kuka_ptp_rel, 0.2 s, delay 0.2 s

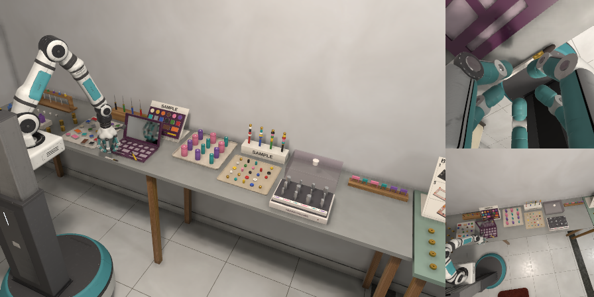R joints 21 29 129 -1 22 159, 426 -142 67, 0 0 -100, -100 0 0, 36, tips 0 -26 147, 25 -8 146, 15 21 147, -16 21 147, -25 -8 146. Torso joints 722. Base. Camera -910 -1374 1219, 78 32 -55, 40 -92 4

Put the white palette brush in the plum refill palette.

PTP_REL {A1 -0.08, A2 3.56, A3 -0.88, A4 -0.09, A5 -2.69, A6 0.17}
GRIP(35.8)
